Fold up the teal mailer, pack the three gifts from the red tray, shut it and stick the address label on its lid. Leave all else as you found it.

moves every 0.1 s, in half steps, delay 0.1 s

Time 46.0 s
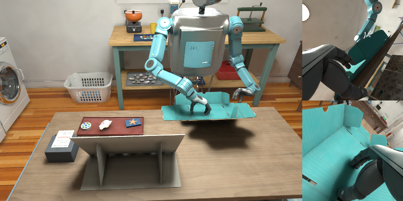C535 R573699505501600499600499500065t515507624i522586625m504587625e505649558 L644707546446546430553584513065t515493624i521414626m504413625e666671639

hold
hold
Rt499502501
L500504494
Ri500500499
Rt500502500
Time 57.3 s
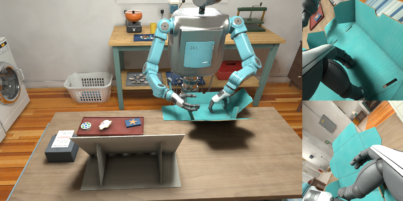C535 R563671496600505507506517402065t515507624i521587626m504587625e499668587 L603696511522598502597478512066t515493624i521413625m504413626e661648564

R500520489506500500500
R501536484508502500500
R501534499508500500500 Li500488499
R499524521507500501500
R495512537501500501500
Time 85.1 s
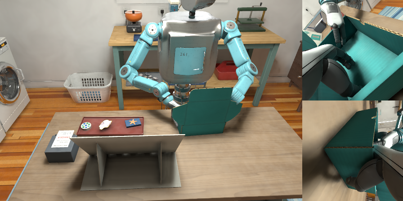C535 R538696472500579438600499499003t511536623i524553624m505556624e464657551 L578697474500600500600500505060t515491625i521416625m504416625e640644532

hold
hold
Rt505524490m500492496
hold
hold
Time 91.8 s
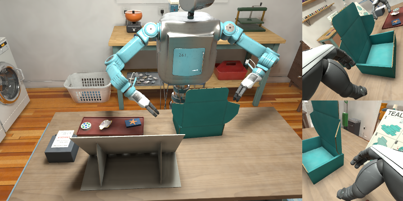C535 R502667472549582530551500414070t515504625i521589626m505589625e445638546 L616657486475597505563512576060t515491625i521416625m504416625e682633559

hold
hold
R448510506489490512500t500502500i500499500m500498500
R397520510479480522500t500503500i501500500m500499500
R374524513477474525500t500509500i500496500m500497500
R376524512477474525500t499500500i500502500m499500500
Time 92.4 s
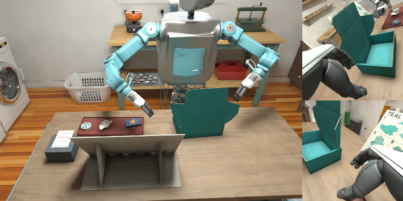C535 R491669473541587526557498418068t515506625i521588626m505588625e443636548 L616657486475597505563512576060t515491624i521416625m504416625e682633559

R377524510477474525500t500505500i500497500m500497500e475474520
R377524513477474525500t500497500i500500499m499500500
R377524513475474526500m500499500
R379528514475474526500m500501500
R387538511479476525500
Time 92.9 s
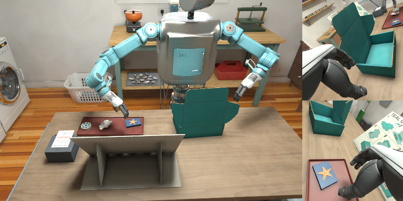C535 R457676476515598512576496435063t515508625i521586625m504586625e437630553 L616657486475597505563512576060t515491625i521416625m504416625e682633559

R404546511482480522500
R444532504488488513500
R479512502
hold
hold
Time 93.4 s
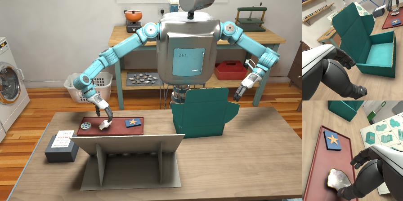C535 R436684477501600499585499447065t515507625i521587625m504587625e436630554 L616657486475597505563512576060t515491625i521416625m504416625e682633559

R504524501501490501500t500496500i500503501m500503500
R509546503500482500500
R507548501i500502500
R501536501500496500500
R500530500
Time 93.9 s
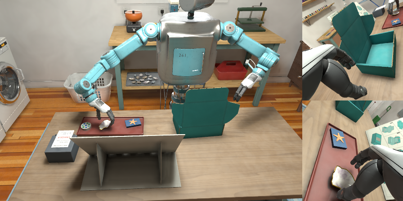C535 R437691478500600499589499454071t515504625i521590626m504590625e439633551 L616657486475597505563512576060t515491624i521416625m504416625e682633559

R500526500
R501516499
R500506500
hold
hold
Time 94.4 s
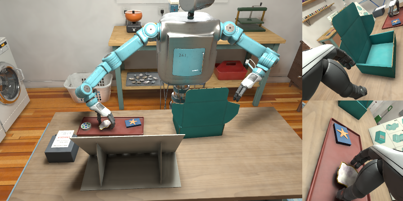C535 R437697478500600500589500454071t515504625i521590625m504590625e441635549 L616657486475597505563512576060t515491625i521416625m504416625e682633559

Rt500502500i500496500m500497500
Rt500504500i500494500m500495500
Ri500494500m500495500
Rt500504500i500494500m500495500
Rt500504500i500495500m500495500
Rt500504500i500495500m500495500
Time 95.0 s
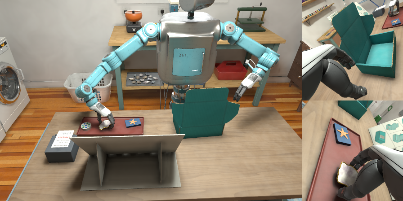C535 R437697478500600500589500454060t515508625i521582625m504584625e441635549 L616657486475597505563512576060t515491624i521416625m504416625e682633559

Rt500504500i500495500m500495500
Rt500504500i500495500m500495500
Rt500504500i500495500m500495500
Rt500504500i500495500m500495500
Rt500499500i500501500m500495500
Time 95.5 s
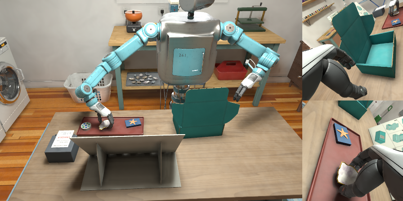C535 R437697478500600500589500454047t515513625i521575625m504576625e441635549 L616657486475597505563512576060t515491625i521416625m504416625e682633559

Rt500500499i500501500m500499500
Rt500506499i500497499m500499499
Rt501514499i500492499m500498499
Rt501517498i500490498m500495498
Rt500513498
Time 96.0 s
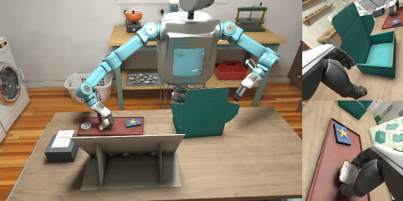C535 R437697478500600500589500454038t516519624i521570625m504574625e441635549 L616657486475597505563512576060t515491625i521416625m504416625e682633559

Rt500508498i500493499m500493499
Rt499503500i500496500
Ri500496500m500494499
R500498500t500503500i500497500m500495499
R500482500t500501501i500499501m500498501
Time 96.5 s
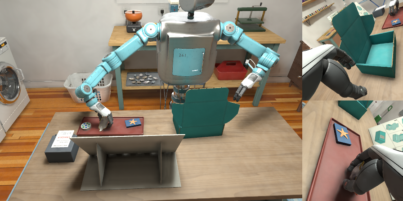C535 R437697478500600500589500454021t516528623i521562624m504566624e441635549 L616657486475597505563512576060t515491625i521416625m504416625e682633559

R503462500t500501500m500498501
R524436501500496500500t500501500i500499500m500498501
R550422503500494500500t500503500i500497500m500497500e472472529
R585438503500490500500t500504499i500496499m500497499
R609466504501486499500t499501501i500499501m500497500
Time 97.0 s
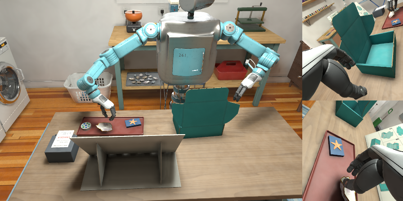C535 R444682478500600499590500457016t516531623i521560624m504563625e437631553 L616657486475597505563512576060t515491625i521416625m504416625e682633559

R576488504501490499500t499501501i500499501m500497501
R527496501i500499501m500497501
Rt500503500i500496500m500496500
Rt500504500i500495500m500495500
Rt500504500i500495500m500495500
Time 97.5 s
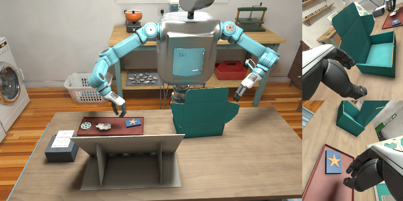C535 R457680479500600500592500462009t515533624i521557625m504558625e436631555 L616657486475597505563512576060t515491624i521416625m504416625e682633559

Rt500503500i500495500m500495500
Rt500504500i500496500m500495500
R499500499500502500500t500499500i500501500m500504500
R483500495500524500500t500493500i500514501m500511500
R463502490500552500500t500487500i500517500m500517500
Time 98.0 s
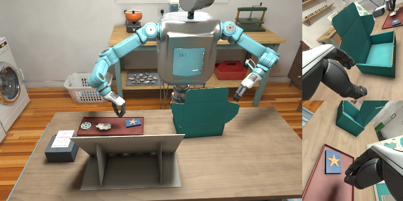C535 R457680478500600500591500459002t515537624i521553625m504554625e436631555 L616657486475597505563512576060t515491625i521416625m504416625e682633559

R449504487500568500500t500483500i500518500m500518500
R447504486500572500500t500482500i500518499m500514500
R449504484500574500500t500481500i500519500m500516500
R449504484499572501500t500483500i500517500m500517500
R450512486499570501500t500489500
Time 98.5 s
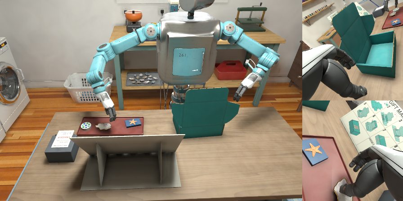C535 R444681475500600500549500413054t515512624i521582626m504580625e431626564 L616657486475597505563512576060t515491625i521416625m504416625e682633559

R454522487500564500500
R470518491499542499500
R489510497499518499500
R499502501
hold
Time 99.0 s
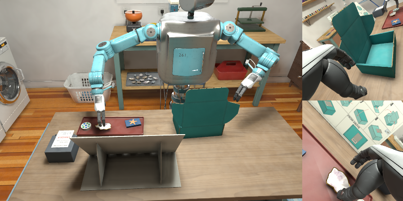C535 R436684472501600500513500401071t515504624i521590626m504590625e430624567 L616657486475597505563512576060t515491624i521416625m504416625e682633559

R501502499
R503520500501504501500
R507540501501510501500
R507544501500508500500
R504536501
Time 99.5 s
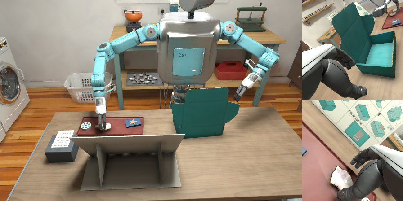C535 R437689473500600500508500400071t515504624i521590626m504590625e430626567 L616657486475597505563512576060t515491624i521416625m504416625e682633559

R500530500
R499528501
R500518500
hold
R500500500
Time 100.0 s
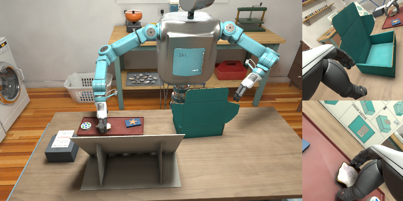C535 R437696473500600500508500400071t515504624i521590626m504590625e432631566 L616657486475597505563512576060t515491624i521416625m504416625e682633559

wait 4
R499498499
hold
hold
hold
Rt500506500i500497500m500495500
Rt500512500i500491500m500490500
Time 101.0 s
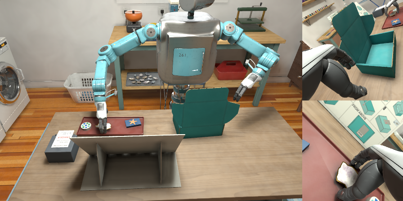C535 R437696472500600500508500400071t515504624i521590626m504590625e432631566 L616657486475597505563512576060t515491625i521416625m504416625e682633559

Rt500506500i500489500m500489500
Rt500505500i500496500m500495500
Rt500499500m500499500
Rt500504500i500498500m500499500
Rt500501500i500499500
Rm500499500
Rt500506500i500496500m500497500
Rt500510499i500493499m500496499
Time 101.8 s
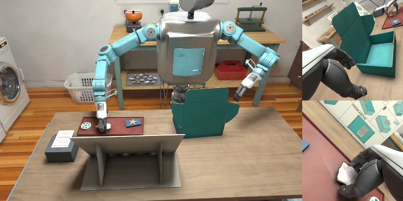C535 R437696472500600500508500400051t515513624i521580626m504579625e432631566 L616657486475597505563512576060t515491624i521416625m504416625e682633559

hold
Rm500496499
Rt500502500m500496500
Rt500499500
hold
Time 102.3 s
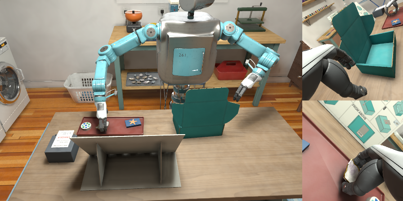C535 R437696472500600500508500400039t515521624i521573625m504576625e432631566 L616657486475597505563512576060t515491625i521416625m504416625e682633559

Rm500499500
Rt500501500m500501500
R497500500500502500500t500501500i500501500m500502500
Rt500499500i500502500m500503500
R494498500500502500500t500498500i500503500m500503500
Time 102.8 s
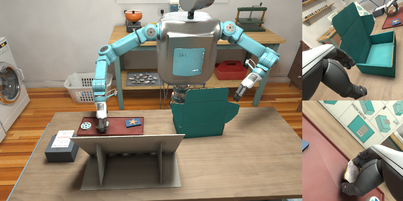C535 R436696472500600500507500400040t515520624i521574625m504576625e432631566 L616657486475597505563512576060t515491624i521416625m504416625e682633559

R492496500500504500500t500497500i500503500m500503500
R492494500500506500500t500492500i500508500m500507499
Rt500488501i500512501m500511500
Rt500489500m500508500
Rt500493500i500506500
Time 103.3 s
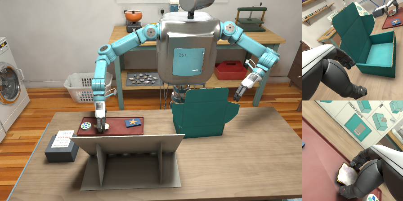C535 R435695472500600500504500400061t515510624i521585625m504586625e432630566 L616657486475597505563512576060t515491624i521416625m504416625e682633559

hold
R497500500
R490500499
R486500498
R492500500
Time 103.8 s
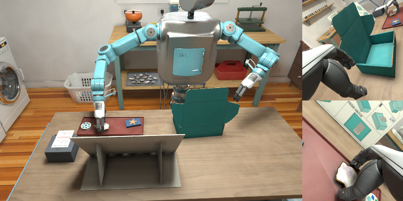C535 R434695472500600500504500400068t515505624i521588625m504588625e432630566 L616657486475597505563512576060t515491625i521416625m504416625e682633559

hold
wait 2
Rt500506500i500495500m500496500
Rt500507500i500494500m500495500
Ri500494500m500495500
Rt500505500i500495500m500495500
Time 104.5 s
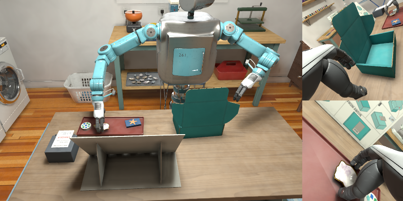C535 R433695472500600500504500400061t515509624i521585625m504585625e432630566 L616657486475597505563512576060t515491625i521416625m504416625e682633559

Rt500504500i500496500m500495500
Rm500499500
Rt500507500i500495500m500499500
Rm500499500
Rt500508500i500494500m500497500
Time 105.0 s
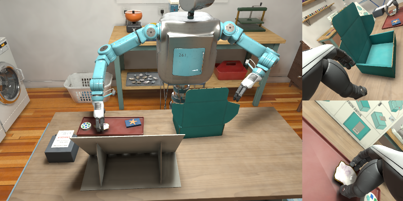C535 R433695472500600500504500400051t515514624i521580625m504581625e432630566 L616657486475597505563512576060t515491625i521416625m504416625e682633559

Rt501507499
Rt501506500
Rt501504500i499496500
Rt501503500
Rt501502500i499497500m500501500
R499504499t500501500
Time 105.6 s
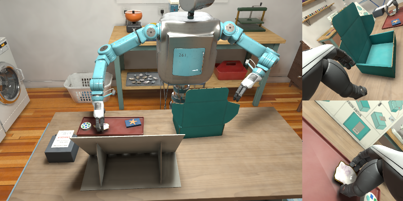C535 R433695472500600500504500400049t515515625i521580626m504578625e432630566 L616657486475597505563512576060t515491624i521416625m504416625e682633559

Ri500498500
R500504500
hold
Rt500503500
Ri500497499
Rt500506499i500496499m500499500
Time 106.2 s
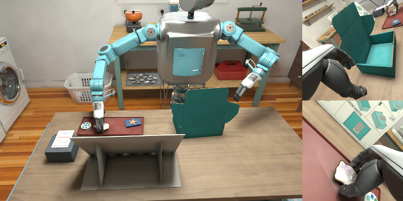C535 R433695472500600500504500400050t515514625i521580626m504579625e432630566 L616657486475597505563512576060t515491625i521416625m504416625e682633559

R500500500t501509499i500494499m500498500
hold
Rt501508499i500493500m500498500
Rm500498500
Rt500503500i500496500
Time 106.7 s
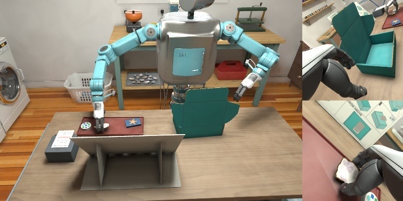C535 R433695472500600500504500400044t515518624i521577625m504577625e432630566 L616657486475597505563512576060t515491625i521416625m504416625e682633559

Rt500502500m500499500
R500498500t500501500i500498500
R500492500m500501500
R500484500t500501500
R500476500i500499500
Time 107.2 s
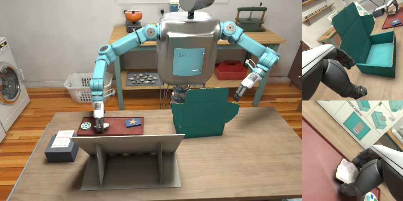C535 R433695472500600500504500400045t515517624i521577626m504577625e432630566 L616657486475597505563512576060t515491625i521416625m504416625e682633559

R500474500
R500484500t500501500
hold
hold
Rt500503500i500497500m500499500
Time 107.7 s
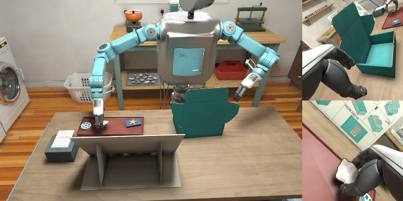C535 R433690472500600500504500400045t515517625i521576626m504577625e431627567 L616657486475597505563512576060t515491625i521416625m504416625e682633559

Rt500504500m500498500
Rt500501500i500499500m500499500
Rm500498500
Rm500499500
hold
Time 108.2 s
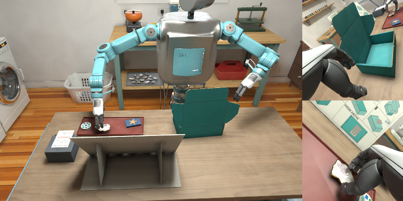C535 R433690472500600500504500400041t515519625i521574626m504576625e431627567 L616657486475597505563512576060t515491625i521416625m504416625e682633559

R500500500500502500500t500497500i500503500m500503500
R503502497500506500500t500491500i500509500m500508500
R506504494500512500500t500487500i500513500m500513500
R505504491500514500500
R505504491500512500500
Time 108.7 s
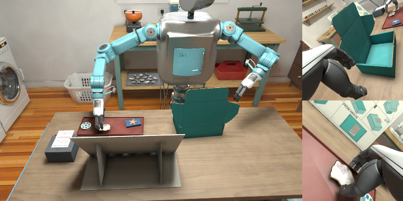C535 R433691472500600500500500400056t515512625i521582626m504583625e431628566 L616657486475597505563512576060t515491624i521416625m504416625e682633559

R504508496500508500500
R501514499
R500520500
R500524500
R500520506
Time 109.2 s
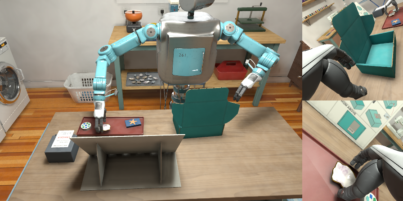C535 R434694471500600500493500400067t515506625i521588626m504588625e432631565 L616657486475597505563512576060t515491625i521416625m504416625e682633559

R500514508
R500512508
R499514507
R500514506
hold
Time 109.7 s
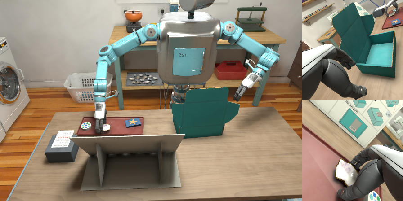C535 R434696471500600498493498400069t515505625i521590625m504588625e433631566 L617657487475597505563512576060t515491624i521416625m504416625e682633559

Ri500497500
hold
R499510504t500503500i500496500m500497500
R499504501t500504500i500494500m500495500
R499500499t500504500m500495500
R501500496t500504500i500494500m500495500
R501500493t500504500i500495500m500497500
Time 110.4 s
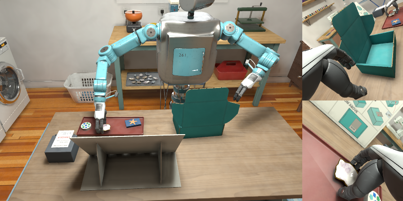C535 R434696471500600499493499400062t515509625i521586625m504584625e433632566 L616657486475597505563512576060t515491625i521416625m504416625e682633559

Ri500497500m500499500
Rt500501500
Rt500502500i500498500m500499500
Rt499500500i500499500
R500500500t500502500i500497500m500497500
R501506501t500504500i500495500m500495500
R501510501i500495500m500495500
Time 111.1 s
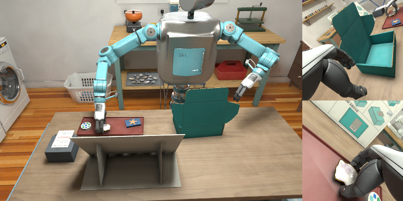C535 R434696471500600500493500400053t515513625i521580625m504580625e433632565 L616657486475597505563512576060t515491625i521416625m504416625e682633559

R501508501t500504500i500496500m500496500
Rt500501500i500499500m500499500
Rt500504500i500498500m500499500
hold
Ri500497500m500498500
Rt500504500i500496500
Rt500504499m500498499
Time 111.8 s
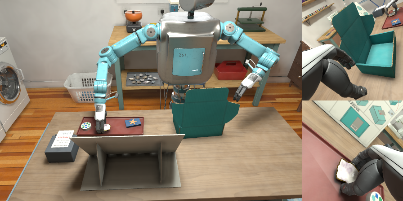C535 R434698471500600500493500400042t515518625i521576625m504575625e433633565 L616657486475597505563512576060t515491625i521416625m504416625e682633559

hold
Rt500503500m500499500
R500494500t500501500i500498500
R500486500
R500476500i500499500
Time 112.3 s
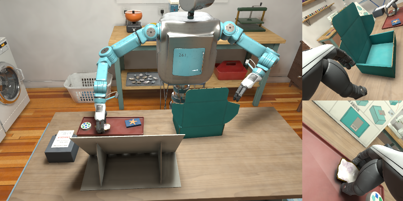C535 R434697471500600500493500400039t515519625i521574626m504573625e433633565 L616657486475597505563512576060t515491625i521416625m504416625e682633559

R500472500
R500480500t501500500
hold
hold
hold
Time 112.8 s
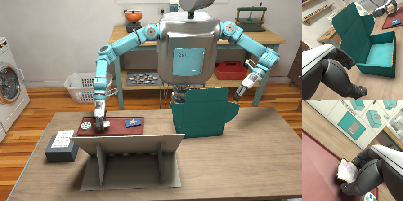C535 R435693471500600500493500400040t515518625i521574626m504573625e432630566 L616657486475597505563512576060t515491624i521416625m504416625e682633559

R509494503t500501500
R523486505
R540478510
R557474513500498500500
R577472518
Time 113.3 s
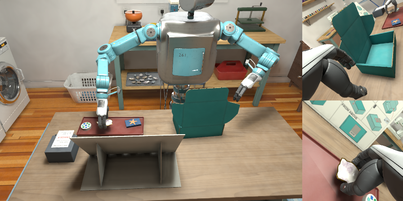C535 R439690472500600500493500400040t516518625i521574626m504573625e431629567 L616657486475597505563512576060t515491625i521416625m504416625e682633559

R593472525500498500500
R600474529500496500500t499500500
R603476528
R604476527501496499500
R604474527501496499500t500501500
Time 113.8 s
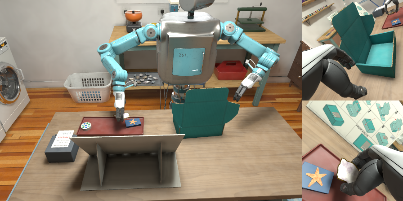C535 R463683478500600500496500400040t515518625i521574626m504573625e431629568 L616657486475597505563512576060t515491625i521416625m504416625e682633559

R603474528500496500500
R603474528500496500500
R604474527501494499500
R604476527
R605478523500496500500
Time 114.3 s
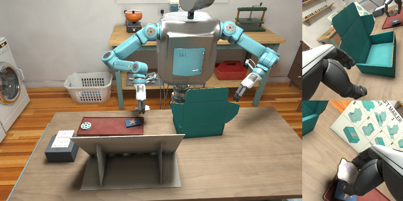C535 R491676486500600500500500400040t515518625i521574626m504573625e439640561 L616657486476597505563512576060t515491624i521416625m504416625e682633559

R607480518501496501500e569542436
R609486510501496501500
R609490501501496499500
R609496493501494499500
R609498487
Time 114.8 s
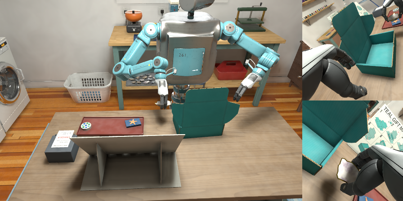C535 R520671490500600500503500400040t515518625i521574626m504573625e459651545 L616657486476597505563512576060t515491625i521416625m504416625e682633559

R610500486500496500500
R611502484499496499500
R609502484499494499500
R607502483e587488464
R603502485500496500500e575470458
